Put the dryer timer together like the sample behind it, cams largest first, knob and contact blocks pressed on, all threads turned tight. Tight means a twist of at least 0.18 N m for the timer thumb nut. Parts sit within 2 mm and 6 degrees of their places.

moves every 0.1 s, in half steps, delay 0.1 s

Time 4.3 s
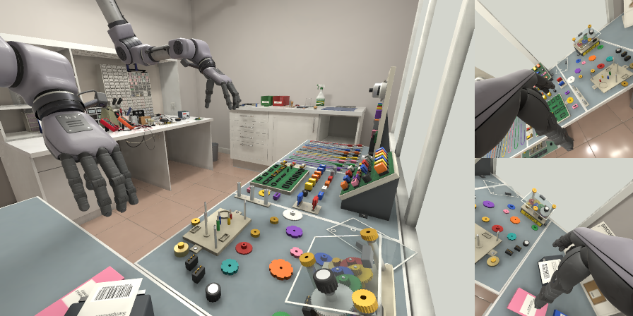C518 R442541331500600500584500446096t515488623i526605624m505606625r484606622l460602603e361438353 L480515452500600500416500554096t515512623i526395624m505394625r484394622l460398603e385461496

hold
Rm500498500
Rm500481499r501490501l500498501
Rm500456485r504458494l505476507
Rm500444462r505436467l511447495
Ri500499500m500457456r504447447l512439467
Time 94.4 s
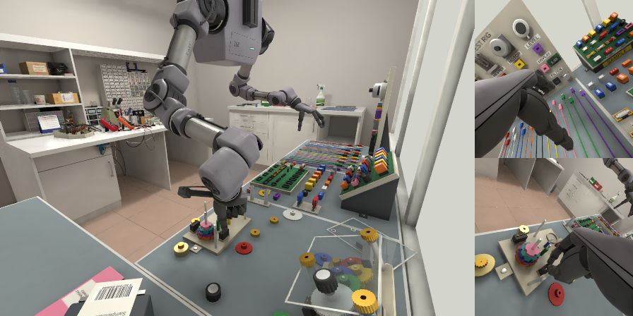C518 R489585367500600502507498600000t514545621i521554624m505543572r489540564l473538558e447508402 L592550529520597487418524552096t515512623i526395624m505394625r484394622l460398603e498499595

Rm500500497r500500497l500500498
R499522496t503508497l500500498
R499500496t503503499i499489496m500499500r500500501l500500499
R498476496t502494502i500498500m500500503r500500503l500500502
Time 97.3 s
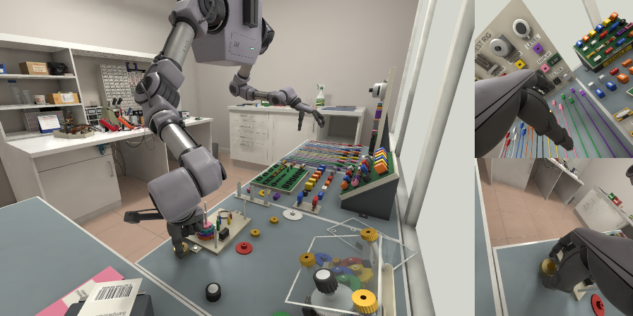C518 R463592357500600500487500599024t515519624i523573626m505544574r489540566l473538559e444505398 L592550529520597487418524552096t515512623i526395624m505394625r484394622l460398603e498499595

hold
Rt500502500i500497500
Rt500506500i500494500
hold
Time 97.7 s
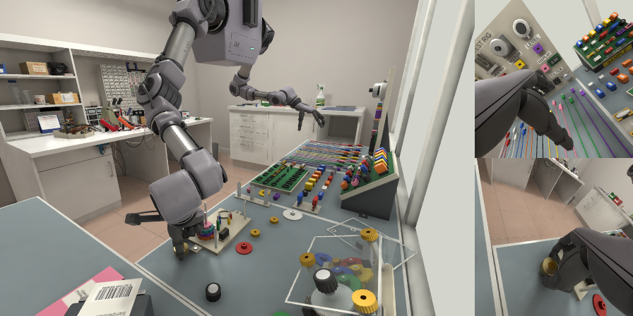C518 R463593357499600500487500599021t515521624i523571626m505544574r489540566l473538559e445505398 L592550529520597487418524552096t515512623i526395624m505394625r484394622l460398603e498499595

Rt500505500i500494500
Rt500503499i499495498
Rt501509498i499489497m500500497r500500498l500500498
Rt502515496i499484495r500500497
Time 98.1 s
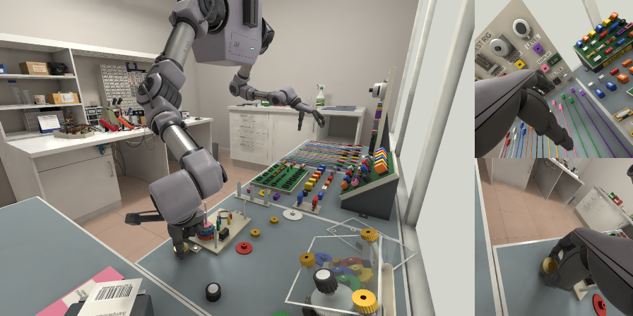C518 R463593357499600500487500599019t515522625i522569626m505544574r489540566l473538559e445505398 L592550529520597487418524552096t515512623i526395624m505394625r484394622l460398603e498499595

Rt502517496m500500497l500500497
Rt502517496m500500497r500500497
Ri499484495m500500497r500500497l500500498
Rm500500497l500500498
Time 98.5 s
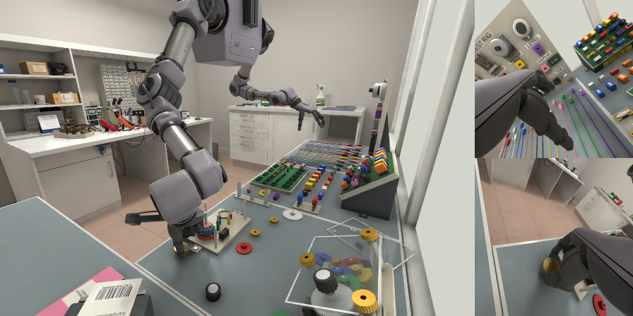C518 R463593357499600500487500599017t514523624i522568625m505544570r489540562l473538556e445505398 L592550529520597487418524552096t515512623i526395624m505394625r484394622l460398603e498499595

Rm500500497r500500497l500500498
hold
R500496500m500500497r500501497l500501498
R500482500
R500466500t504516496m500500497r500501498l500501498
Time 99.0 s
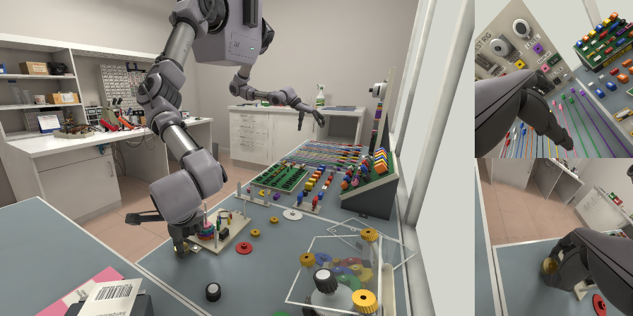C518 R463592357499600500487500599018t514523624i522568625m505544567r489540559l473538554e445505398 L592550529520597487418524552096t515512623i526395624m505394625r484394622l460398603e498499595

R500456502
R502454504
R505460509500504498500m500501499r500501499l500501499
R508466515500510498500
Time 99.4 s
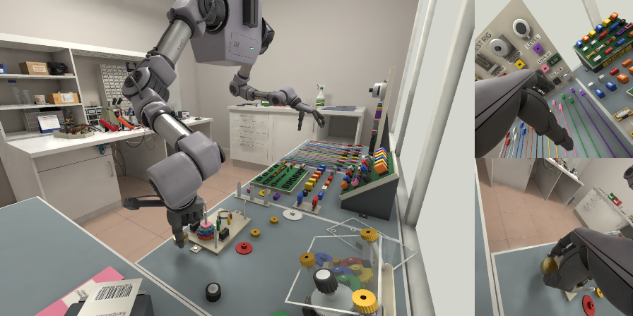C518 R463584358499600499487501599018t515523624i522568625m505544564r488541557l473539552e436501397 L592550529520597487418524552096t515512623i526395624m505394625r484394622l460398603e498499595

R516462526500518500500
R525456535502526500500
R532450546502530498500
R535450554500534498500
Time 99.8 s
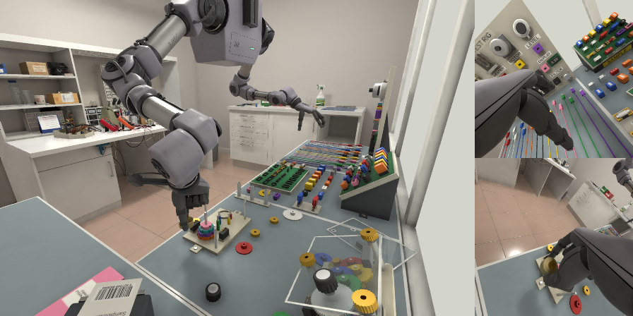C518 R467575363499600499499501600018t515523624i522568625m505545563r488542556l472540551e425492395 L592550529520597487418524552096t515512623i526395624m505394625r484394622l460398603e498499595

R538462558500536498500
R538480558502536498500
R538502558502536498500
R537522556502536498500
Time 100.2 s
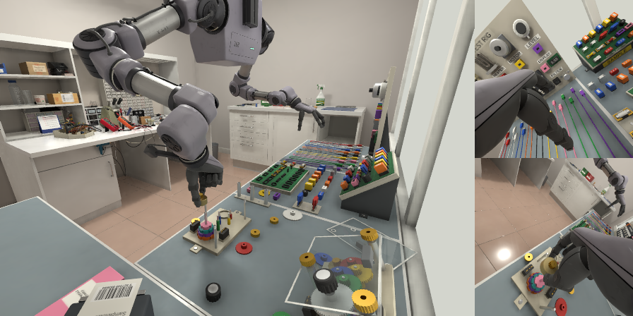C518 R476567377499600499528502596018t515523624i522568625m505545563r488542556l472540551e414478392 L592550528520597487418524552096t515512623i526395624m505394625r484394622l460398603e498499595

R538542558500536498500
R536552556500534500500
R531552548500530500500
R525544535498524498500
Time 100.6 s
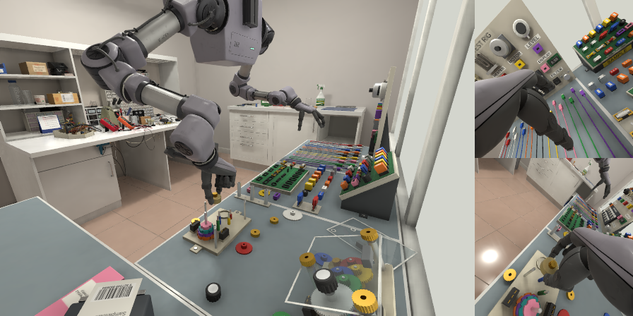C518 R483577389499600499552501586018t515523624i522568625m505545563r488542556l472540551e414491405 L592550529520597487418524552096t515512623i526395624m505394625r484394622l460398603e498499595

R517536520498516498500
R510530513500508500500
R505530507500504500500
R502530504
